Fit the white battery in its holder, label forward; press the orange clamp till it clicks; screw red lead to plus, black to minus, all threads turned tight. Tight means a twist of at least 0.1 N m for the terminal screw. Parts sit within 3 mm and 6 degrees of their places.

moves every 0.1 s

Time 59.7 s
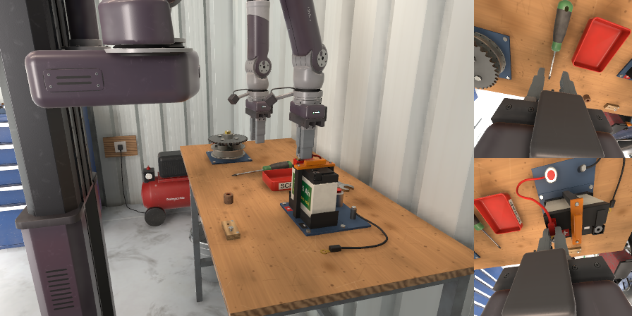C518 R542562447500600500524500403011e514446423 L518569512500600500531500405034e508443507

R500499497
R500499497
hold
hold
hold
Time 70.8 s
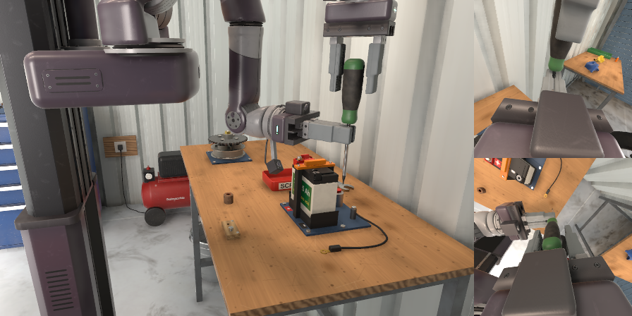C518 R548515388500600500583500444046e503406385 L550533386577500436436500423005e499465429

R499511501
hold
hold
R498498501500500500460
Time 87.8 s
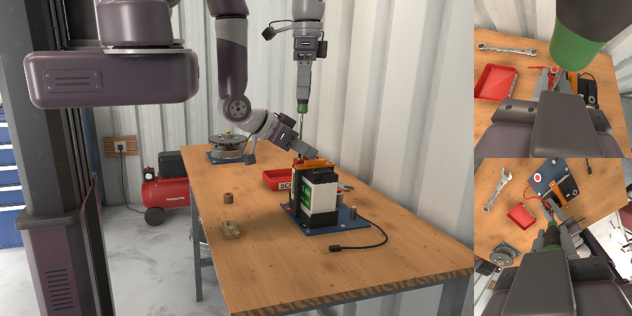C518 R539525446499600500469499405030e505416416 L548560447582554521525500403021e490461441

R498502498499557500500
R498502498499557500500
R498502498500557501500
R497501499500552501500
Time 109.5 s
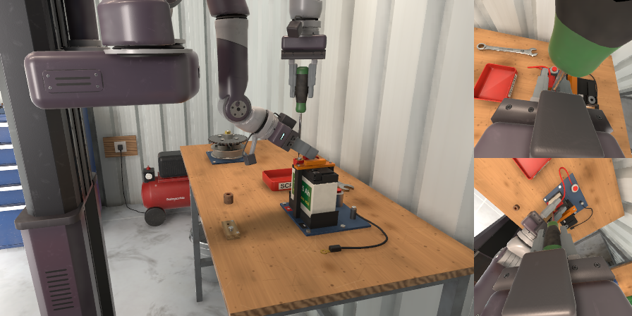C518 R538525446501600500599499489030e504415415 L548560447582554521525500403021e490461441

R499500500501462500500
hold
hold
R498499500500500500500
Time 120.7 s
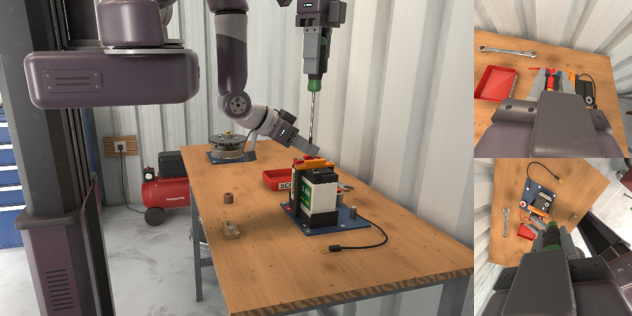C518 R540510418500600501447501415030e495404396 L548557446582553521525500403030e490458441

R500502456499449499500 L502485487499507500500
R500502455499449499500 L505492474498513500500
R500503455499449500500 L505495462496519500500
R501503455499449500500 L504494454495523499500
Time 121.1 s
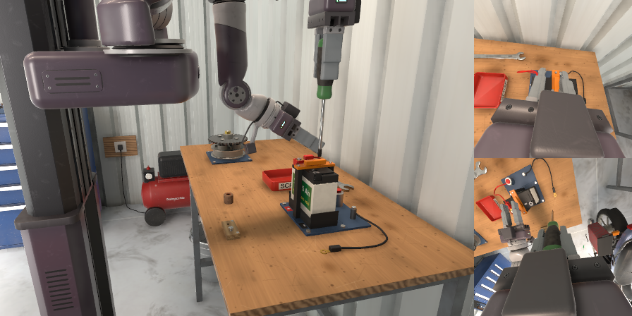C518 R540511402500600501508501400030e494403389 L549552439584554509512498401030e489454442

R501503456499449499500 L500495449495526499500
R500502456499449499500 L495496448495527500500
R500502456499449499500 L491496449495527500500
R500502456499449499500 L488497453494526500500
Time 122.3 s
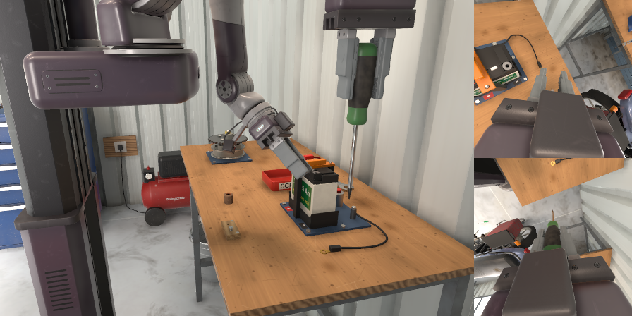C518 R542514362500600500599500510030e497404374 L533558404557570456462475411027e487451440

L469521508504490524500
L467522509505489524497
L467522510507488524500
L467522512509487523500
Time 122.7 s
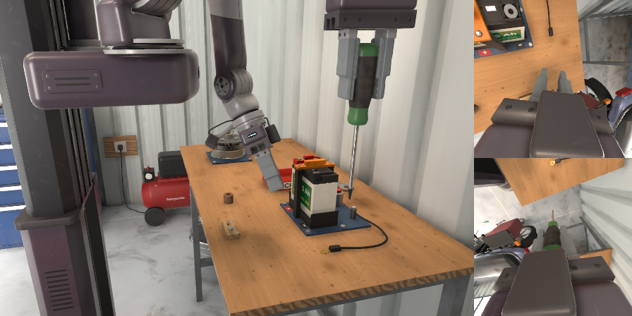C518 R542514361500600500600499510030e497404374 L522566407538586467483472406024e486449437

L469520512510487521500
L471519512510486519500
L473517511510487517500
Re500499500 L475515511510488515497e515506477
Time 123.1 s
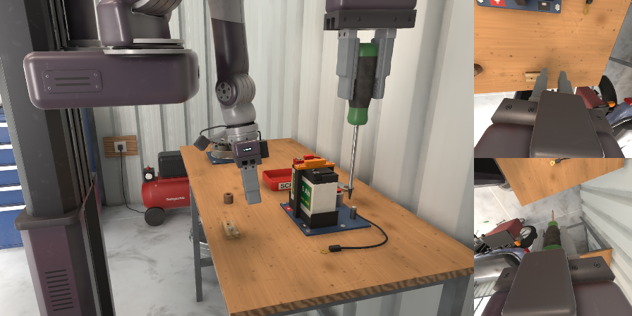C518 R542514361501600500600499510030e497404374 L508576412513598488512486402024e487452433

Re500501500 L478513510510490512497e523504469
Re500502500 L482512509509492509500e522506470
L490518505505495505500e512515482
Re497501501 L497522502e504523495
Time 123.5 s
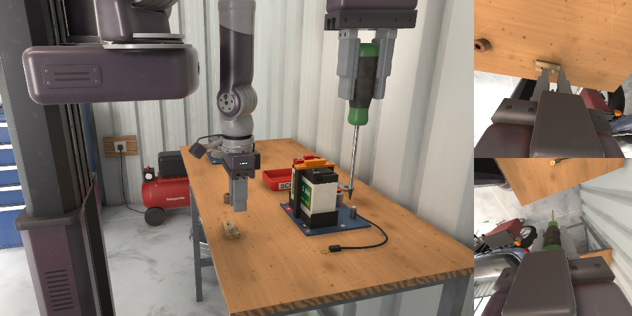C518 R542514361501600500600499510030e497405374 L501582416500600500525500403021e495456422

L500516500e500517500
L500505500e499506501
hold
hold
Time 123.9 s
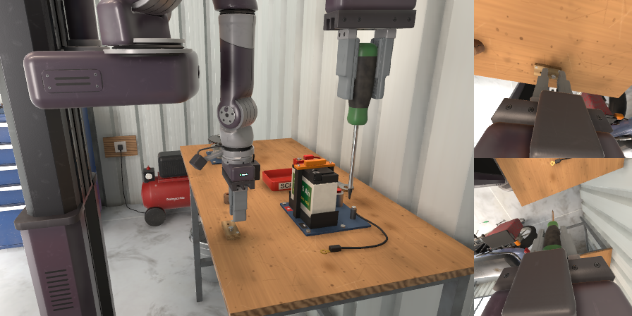C518 R542514362501600500600499510030e496405374 L501587416500600500525500403021e495460422

hold
hold
Re505495498 Le500500501
hold
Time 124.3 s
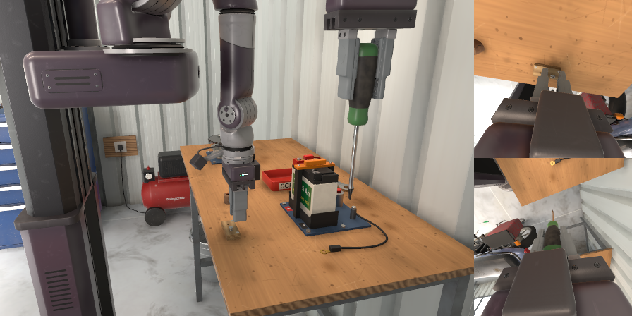C518 R542514361500600500600500510030e497405374 L501587415500600500525500403021e495460422

hold
L497507499
L496512496
L496515497
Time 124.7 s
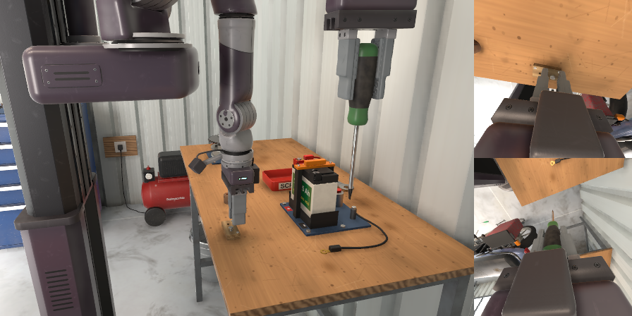C518 R542514361501600500600499510030e497404374 L501589415500600500525500403021e495463421

L497512499
hold
L499502501
hold
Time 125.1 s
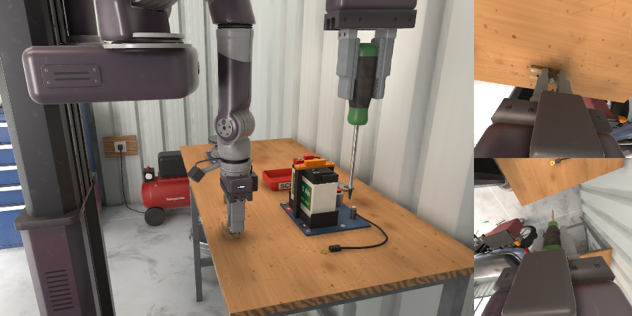C518 R542514361501600500600499510030e497404374 L500593414500600500525500403021e494466420

hold
hold
L499499501500501500488
hold
hold
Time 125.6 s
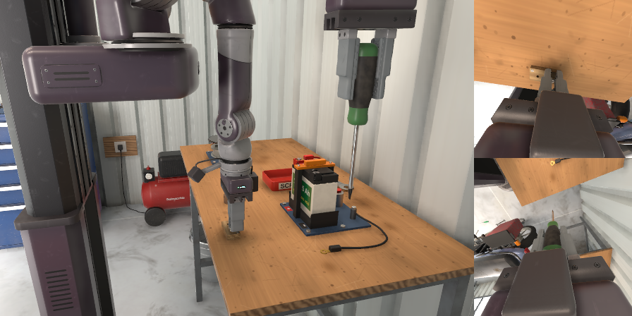C518 R542514361501600500600499510030e497404374 L500593414500600500524500403010e494466421

hold
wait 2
L499491500
L501483499
Re500501500 L508482493e508483493
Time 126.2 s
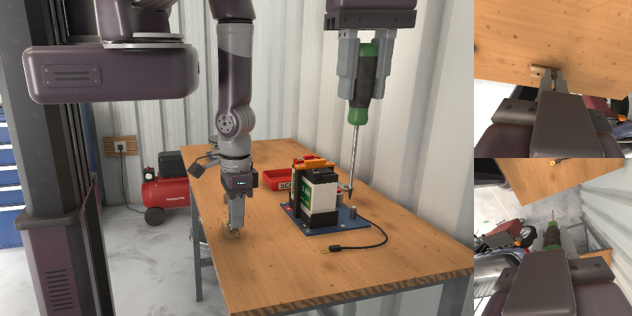C518 R542514361500600500600499510030e497404374 L500590414500600500524500403010e494463420

Re500502500 L515487488e515488488
L520491484
L531495476500501500500
L543497467
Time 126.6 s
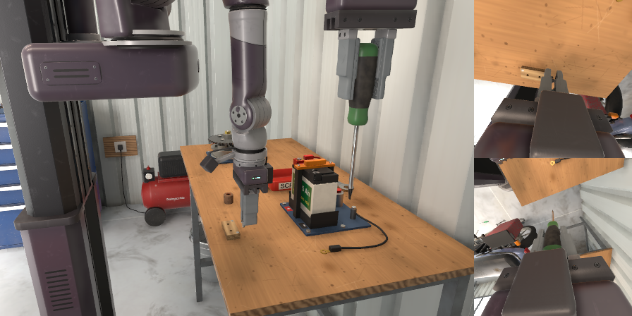C518 R542514361501600500600499510030e497404374 L509586407499600500523500403010e499460418

L548500468500501499500
L548501473
L546504483
L544505493
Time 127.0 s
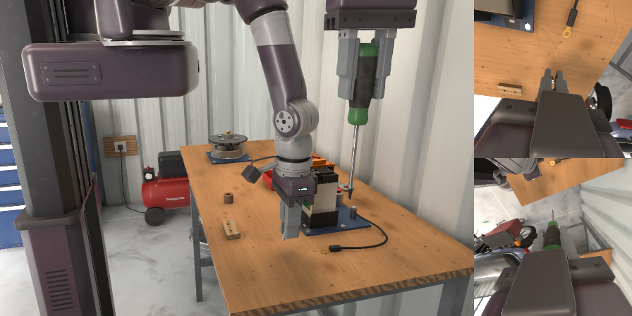C518 R542514361501600500600499510030e497404374 L529586396500600501522501403010e503469420

L540507502
L537507506
L531507507
L525505506
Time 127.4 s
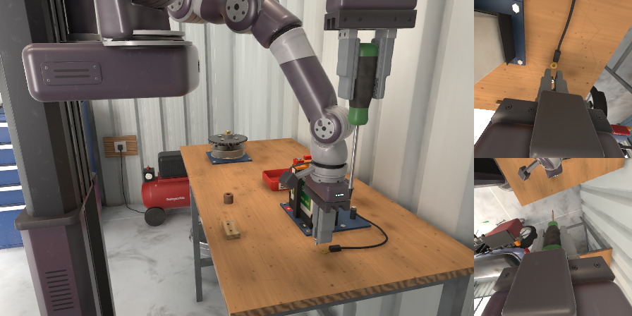C518 R542514362501600500600499510030e497404374 L545589397500600501522501403010e508481426

L514503504
hold
hold
hold
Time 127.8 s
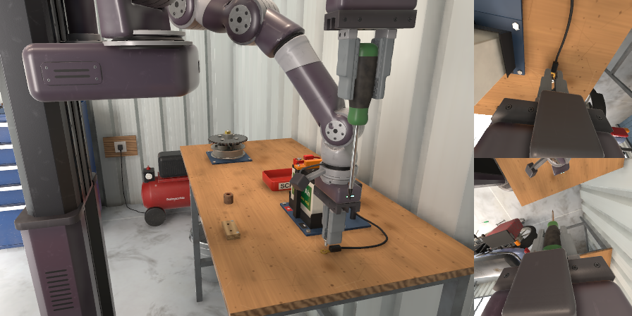C518 R542514361500600500600499510030e497404374 L549591398500600500522500403010e508485428

hold
hold
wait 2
L499498501
hold
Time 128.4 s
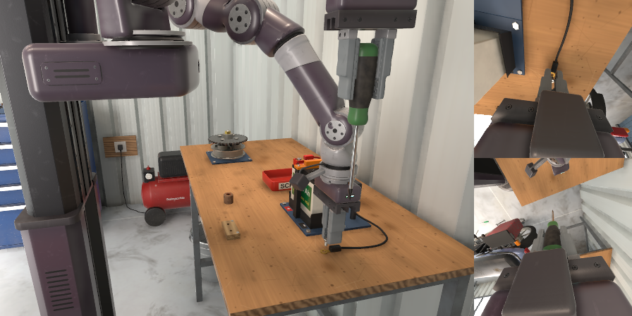C518 R542514361500600500600499510030e497404374 L549590398500600500522500403010e508484428

hold
hold
Re495505501 L497505501499503500500
L496510500499506500500
L497509500
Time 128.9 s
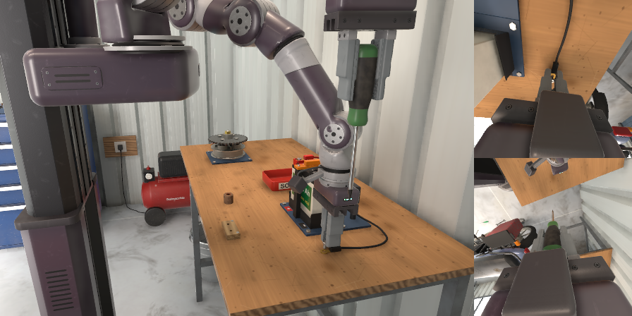C518 R542514361501600500600499510030e496406375 L548593398500600500518500402010e508486428

L499503500
L499503501
L500502501500500500500
L500502501
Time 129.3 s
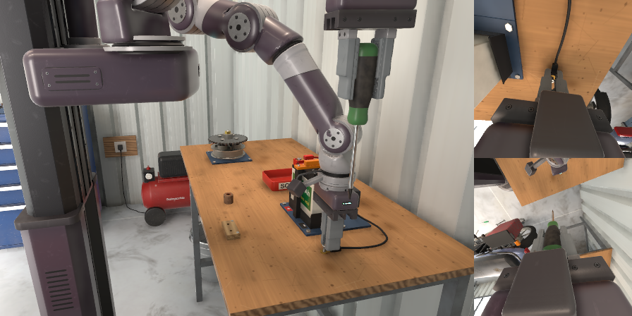C518 R542514361501600500600499510030e496405374 L548594398500600500517500401010e508488428

L500503502
L499503501
hold
hold
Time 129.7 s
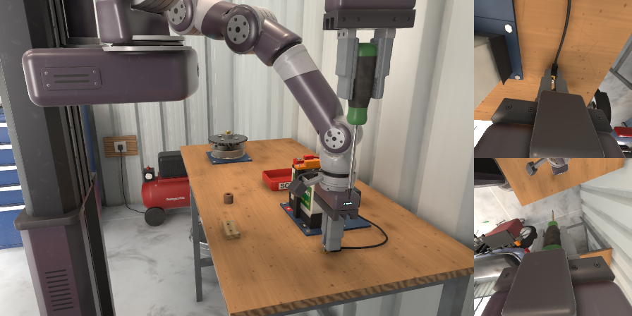C518 R542514362501600500600499510030e496406374 L549594398500600500517500401010e508489428

hold
hold
hold
L499501502
L499499502500500500505
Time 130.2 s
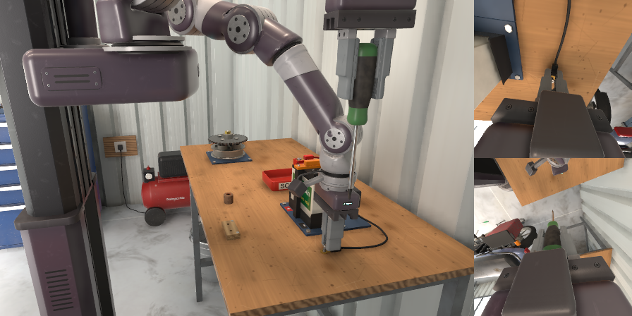C518 R542514361501600500600499510030e496406374 L549594398500600500517500401010e508489428

hold
L498499501
hold
hold
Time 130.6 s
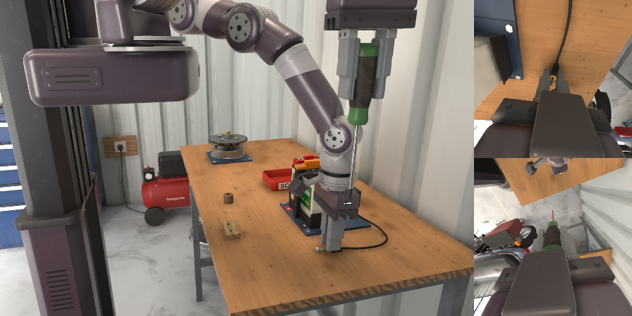C518 R542514361500600500600499510030e496405375 L549594398500600500517500401015e508488428

L499499500
hold
L499500500
L499502501
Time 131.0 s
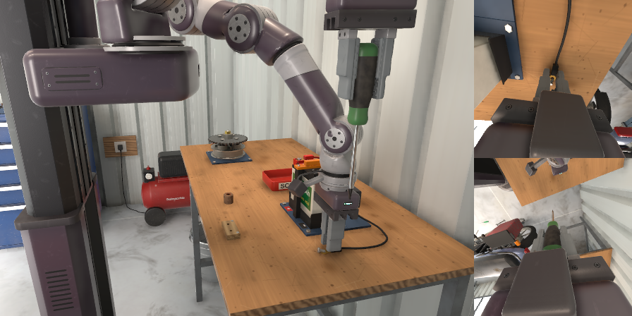C518 R542514361501600500600499510030e496405375 L549594398500600500517500401015e508489428

L499504501
L499506501
hold
L499504502
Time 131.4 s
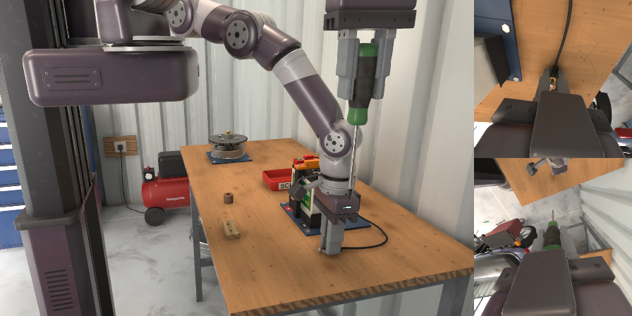C518 R542514361500600500600500510030e496406374 L549596398500600500517500401015e507491429

hold
hold
hold
hold
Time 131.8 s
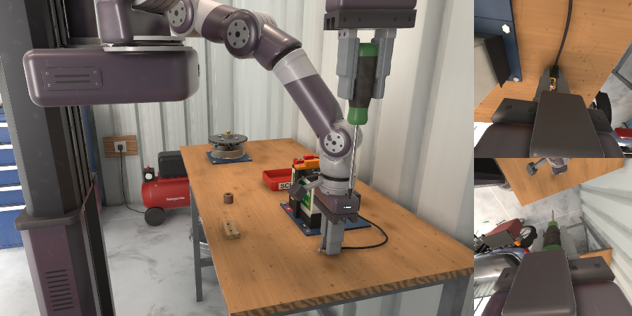C518 R542514361501600500600499510030e496405375 L549596398500600500517500401015e508491429

L499499501500500500497
L499499501500500500496
L499499501500500500497
hold
hold
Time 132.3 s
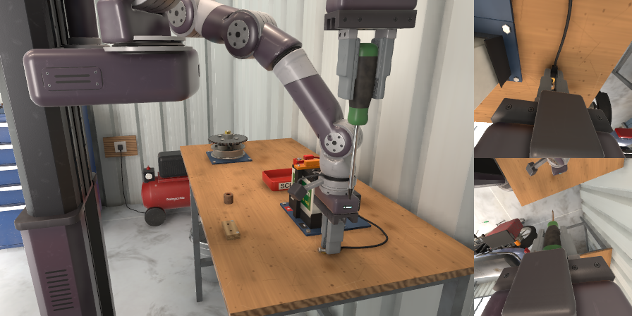C518 R542514361500600500600499510030e496405375 L549596398500600500517500401012e508491429

hold
L499499500500500500509
hold
hold
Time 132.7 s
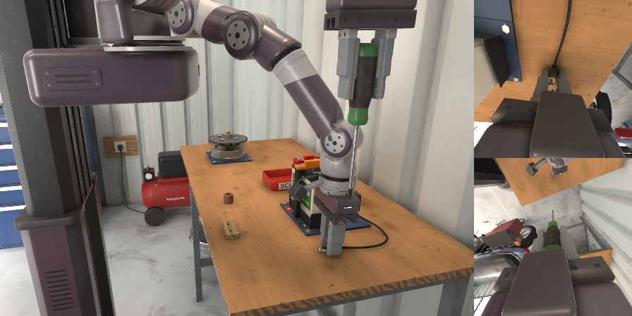C518 R542514361500600500600499510030e496405375 L549596398500600500517500401021e507492429

hold
L499497501
L498493501
L498488501500501500500
L498480501500505500500
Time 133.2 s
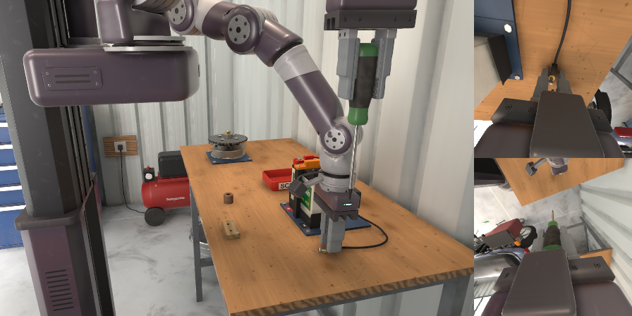C518 R542514361500600500600500510030e496405375 L548594398500600500517500401021e508488428

L498474501500512500500
L497475500500524500500
L495480500500535500500
L495486500500540500500
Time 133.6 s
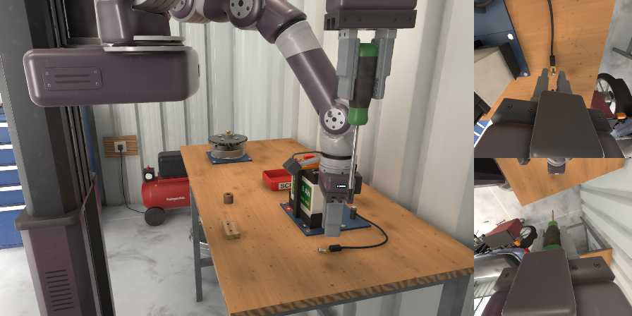C518 R542514361500600500600500510030e496405374 L548585398500600500492500400021e509477427

L495490500500541500500
L494493501500541500500
L494494500500542500500
L494496500500542500500
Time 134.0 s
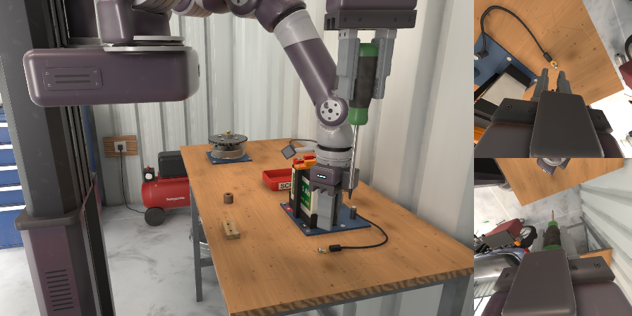C518 R542514361500600500600500510030e496405374 L546582398500600500432500427021e509472426

L495497500500541500500
L495498500500541500500
L494498500500542500500
L494498500500542500500
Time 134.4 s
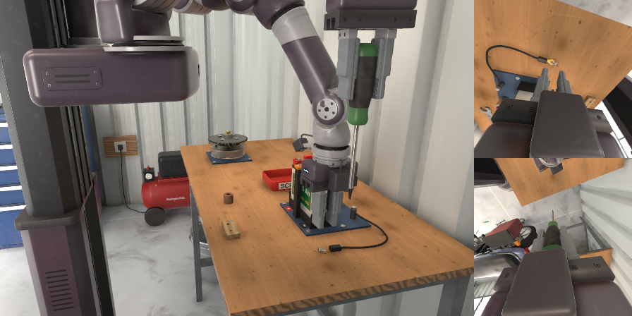C518 R542514361500600500600499510030e496405375 L544581398500600500405500470021e508471425

L495499500500541500503
L495500500500541500500
L495500500499542500500
L494500500499542500500
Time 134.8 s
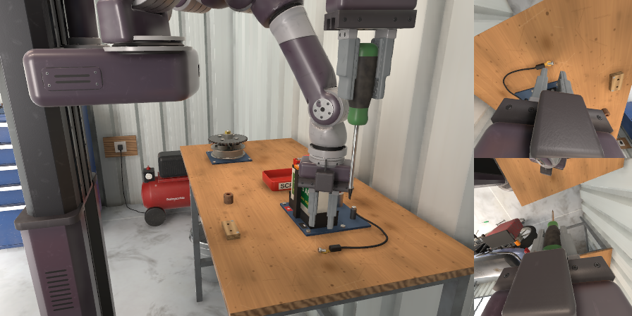C518 R542514361500600500600499510030e496405375 L542581397500600500407500536024e508470425

L495501501500541500500
L495502500500541500500
L495503500500541500500
L494504500500541500500
